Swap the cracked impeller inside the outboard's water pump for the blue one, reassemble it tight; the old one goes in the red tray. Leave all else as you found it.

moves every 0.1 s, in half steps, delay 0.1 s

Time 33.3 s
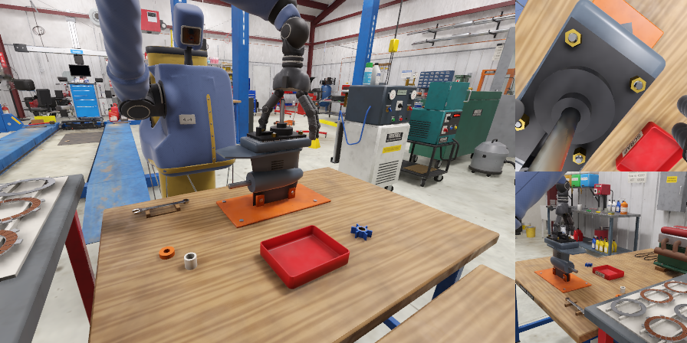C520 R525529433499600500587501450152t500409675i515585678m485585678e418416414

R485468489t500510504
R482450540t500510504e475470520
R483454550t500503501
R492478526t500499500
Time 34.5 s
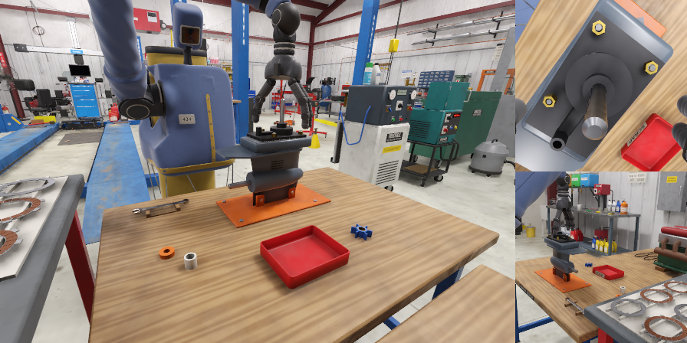C520 R520521433500600500587500451149t500414677i515585678m485585678e412411416

hold
hold
R528526511
R547552515
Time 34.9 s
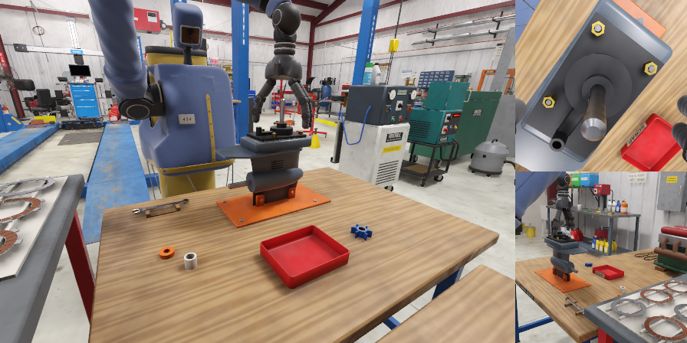C520 R520521433500600500587500451149t500414677i515585678m485585678e412411416

R528546500e534526489
R491514474e487508486
R477496455e470502483
R486490448t500504501
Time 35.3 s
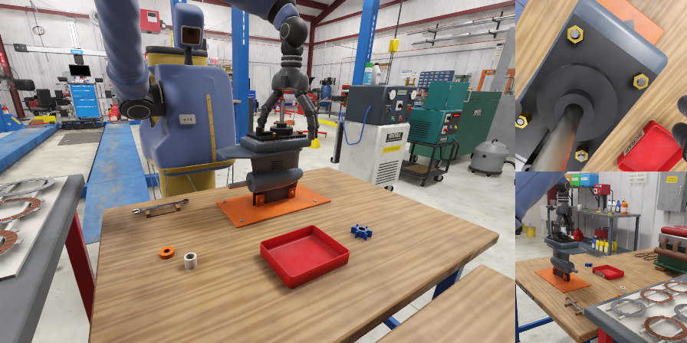C520 R523528431499600500586501450152t500406674i515585678m485585678e417415413

R488470489t500509503
R487452543t500510503
R510482559e512490516
R537528537t500501500e545514505
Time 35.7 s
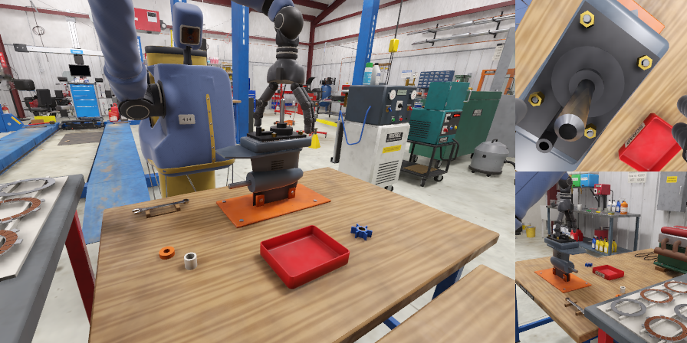C520 R522523434500600500587500451147t500416677i515585678m485585678e415413415

R525542500t500498500
R492518473
R478498453
R484490447t500503501
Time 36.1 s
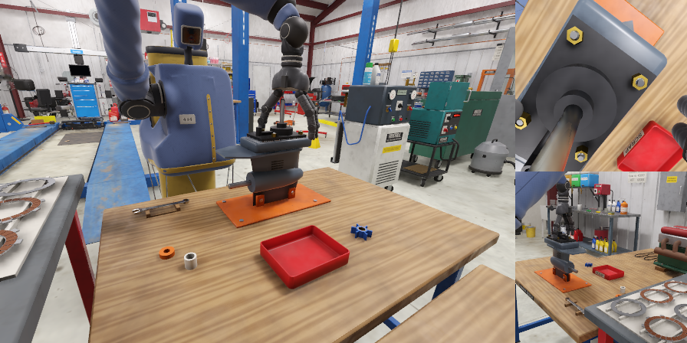C520 R524529432499600500586501449152t500408675i515585678m485585678e418415414

R486468488t500509503
R485454542t500510503e478472522
R510484559t500504501e514486520
R538528538t500501500e548516504
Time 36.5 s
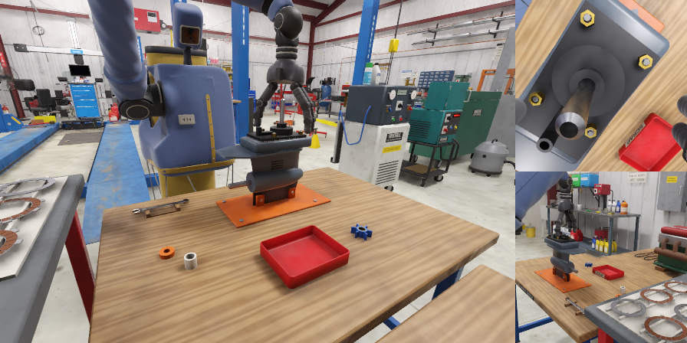C520 R521523432500600500587500451148t500415677i515585678m485585678e413413415

R525540500t500499500
R493518471t500498500
R478496453
R483492449
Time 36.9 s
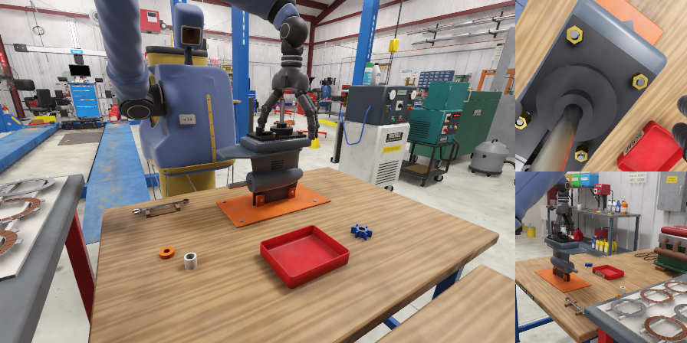C520 R524529432499600500586501449152t500407675i515585678m485585678e418415414

R485470489t500510503e478484506
R486454540t500510503e481472521
R512482560e515490518
R538530538t500500501e547518502
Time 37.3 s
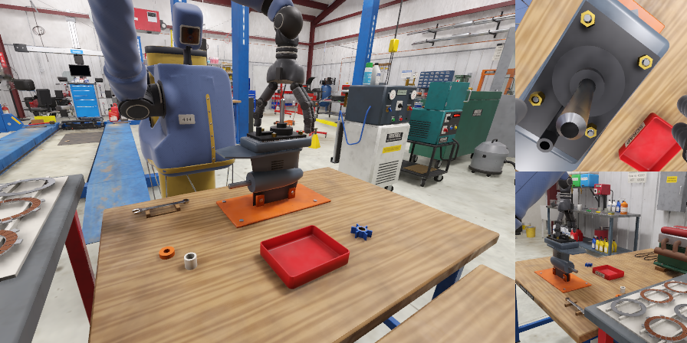C520 R521523432500600500587500451147t500415677i515585678m485585678e413413415

R525542500t500498500
R492518470
R478496453t500499499
R486490448t500504501
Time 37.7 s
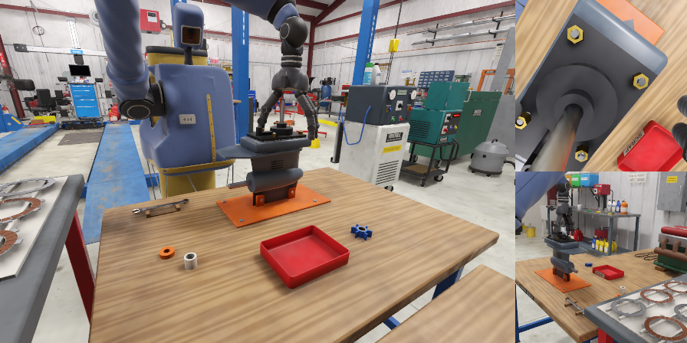C520 R523529431499600500586501450152t500406674i515585678m485585678e417416413

R487468490t500509503
R485454542t500510503e479474520
R511484557t500506502e514488520
R539528536t500501500e550516505
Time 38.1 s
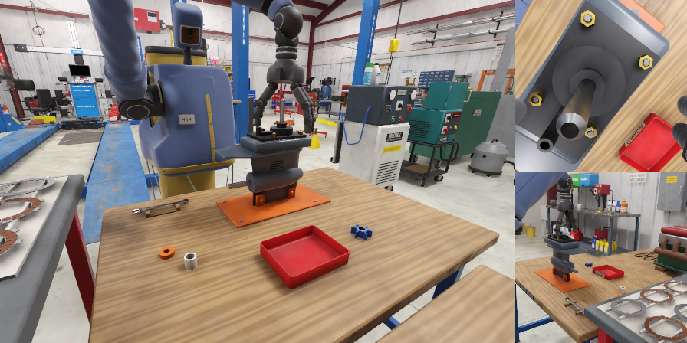C520 R521523432500600500587500451148t500415677i515585678m485585678e413413415

R525540500t500498500
R491518472
R473498455
R479492444t500503501
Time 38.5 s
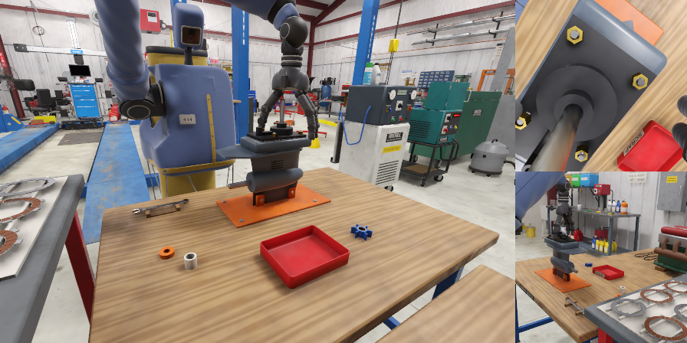C520 R524529432499600500586501449152t500408675i515585678m485585678e418415414

R489474459t500509503
R498458492t500508502e484478516
R520462546t500502500e514478528
R541482578t500499500e543490529
